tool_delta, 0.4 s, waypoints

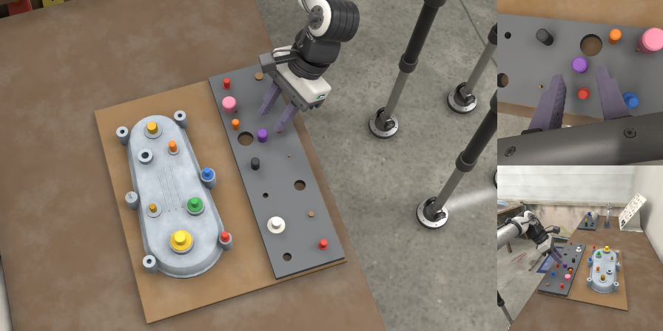R 29 1056 580, -42 85 -31, -60 0 80, 33. Base. Camera 1134, -1 91 42, 100 1 0

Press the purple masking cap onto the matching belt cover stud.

R504500528 B500500500
